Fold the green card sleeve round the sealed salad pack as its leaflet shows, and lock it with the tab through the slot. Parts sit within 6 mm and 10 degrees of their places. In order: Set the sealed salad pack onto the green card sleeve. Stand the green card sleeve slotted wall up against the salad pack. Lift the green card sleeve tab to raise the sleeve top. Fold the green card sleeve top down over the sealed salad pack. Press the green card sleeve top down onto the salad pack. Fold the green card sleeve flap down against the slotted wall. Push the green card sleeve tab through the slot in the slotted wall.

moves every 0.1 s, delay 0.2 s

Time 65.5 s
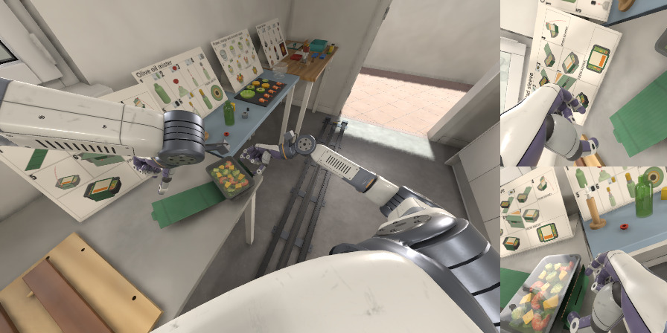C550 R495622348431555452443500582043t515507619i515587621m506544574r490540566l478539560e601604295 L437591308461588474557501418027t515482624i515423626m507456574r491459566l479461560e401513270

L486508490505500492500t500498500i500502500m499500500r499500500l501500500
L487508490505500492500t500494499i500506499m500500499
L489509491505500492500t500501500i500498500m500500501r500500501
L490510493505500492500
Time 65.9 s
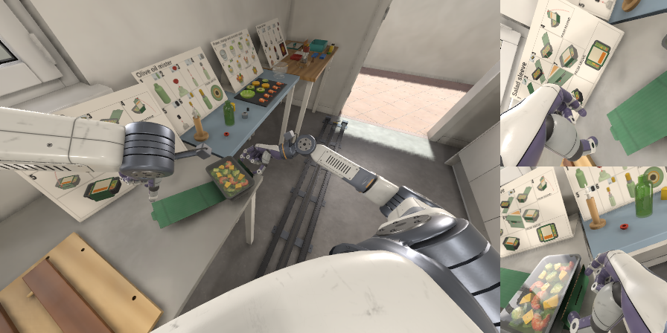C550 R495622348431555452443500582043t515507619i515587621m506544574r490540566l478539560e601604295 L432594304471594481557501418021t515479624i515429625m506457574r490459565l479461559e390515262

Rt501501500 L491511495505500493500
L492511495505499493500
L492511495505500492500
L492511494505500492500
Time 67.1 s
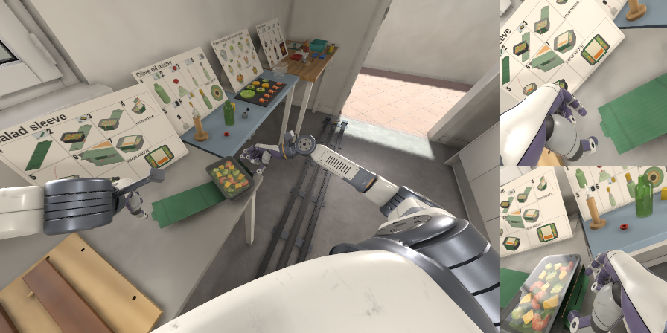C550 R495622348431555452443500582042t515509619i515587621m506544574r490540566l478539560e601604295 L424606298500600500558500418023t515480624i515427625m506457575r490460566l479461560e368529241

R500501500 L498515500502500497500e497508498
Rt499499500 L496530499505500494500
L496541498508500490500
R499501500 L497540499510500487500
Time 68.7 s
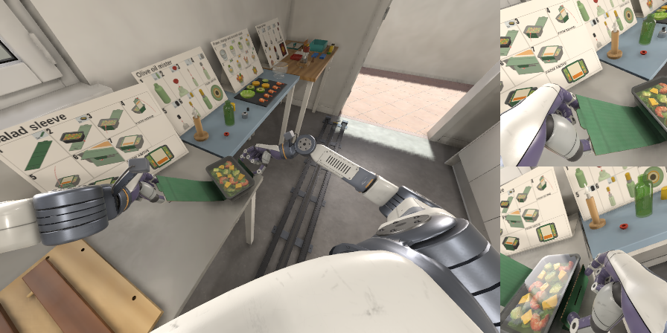C550 R495623348431555452442500582044t515506619i515587621m506544574r490540566l478539560e601604295 L439600309534591524557500418023t515480624i515427625m506457575r490460566l479461560e365538239

L542495531e535492549
L540505530e536501546
L533511526e530505536
Rt501501500 L524511521e525507527
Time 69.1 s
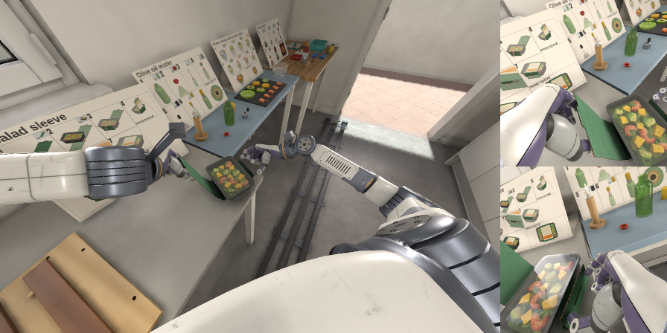C550 R495623348431555452442500582044t515506619i515587621m506544574r490540566l478539560e601604295 L455593321534591524557500418023t515480624i515427625m506457575r490460566l479461560e378532258

L513507513e514505515
hold
hold
hold
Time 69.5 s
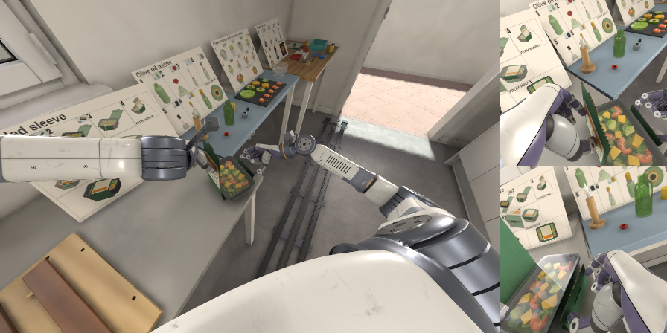C550 R495623348431555452442500582044t515507619i515587621m506544574r490540566l478539560e601604295 L465597330534591524557500418023t515480624i515427625m506457575r490460566l479461560e388533270

hold
R499500499 L499509498
R498500498 L499518497t500500501
L498527496
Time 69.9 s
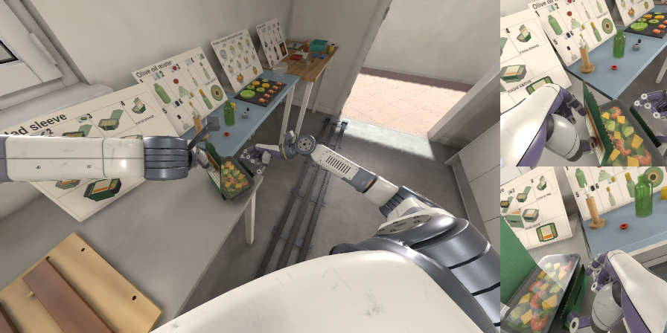C550 R495623348431555452443500582044t515507619i515587621m506544574r490540566l478539560e601604295 L466597330534591524557500418023t515480624i515427625m506457575r490460566l479461560e388534270

R498500499t500499500 L497530496e500518504
R499499499 L497530496e499517503
L498529496e499517503
L499526497e500517503
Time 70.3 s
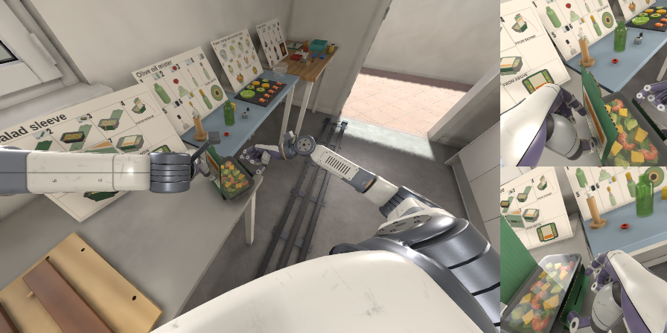C550 R494623348431555452443500582043t516507619i515587621m506544574r490540566l478539560e601604295 L465606328534591524557500418023t515480625i515427625m506457575r490460566l479461560e387540271

R500501500 L499522499e501514503
L500516500e500511502
L501510500t501500499e501507502
L501505501e502503502
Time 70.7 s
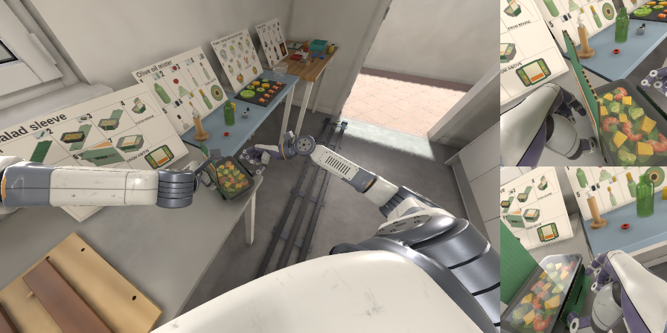C550 R494622348431555452443500582044t515507619i515587621m506544574r490540566l478539560e601604295 L464616327534591524557500418023t514480625i515427625m506457575r490460566l479461560e387546272

hold
L501502502
Rt500501500 Lt501500500i499499500
L502501501
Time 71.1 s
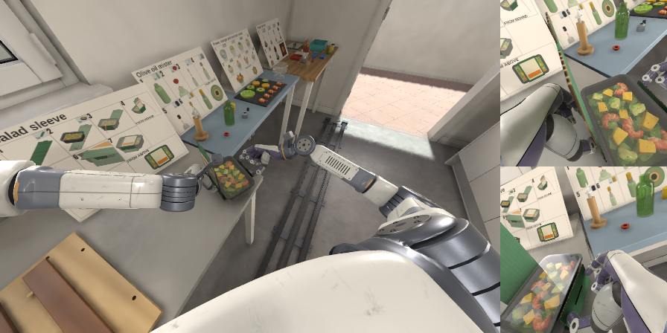C550 R494622348431555452443500582044t515506619i515587621m506544574r490540566l478539560e601604295 L464619328534591524557500418023t515480624i515427625m506457575r490460566l479461560e388548273

Li500499501
hold
hold
Lt502500501
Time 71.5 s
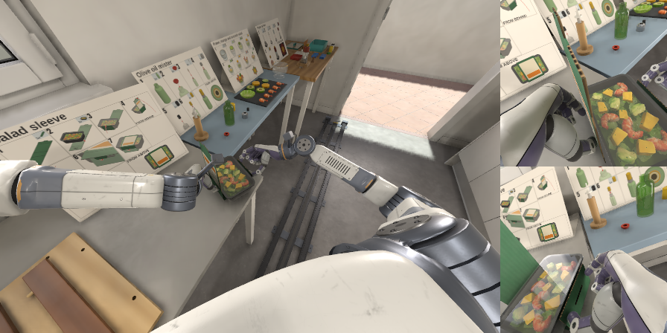C550 R494622348431555452442500582044t515507619i515587621m506544574r490540566l478539560e601604295 L465620328534591524557500418024t515480624i515426625m506457575r490460566l479461560e388548273

hold
L500499501i500501499
L500494501t502501500
R499500500 L500487500
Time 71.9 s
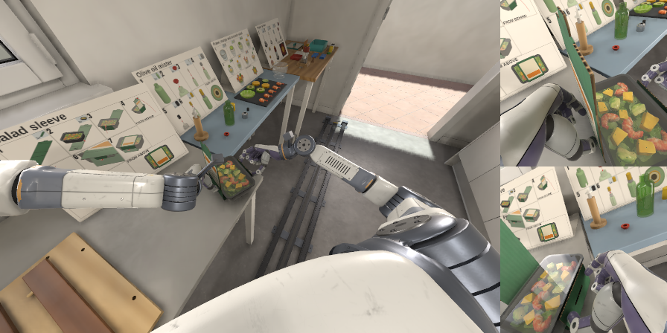C550 R494622348431555452442500582043t515507619i515587621m506544574r490540566l478539560e601604295 L465620328534591524557500418023t515480624i515426626m506457575r490460566l479461560e388548273

L500478500
R499499499t499501500 L501470502e499479496
Rt499501499 L503466505e501477497
R499500499 L507466509501502500500e505477499
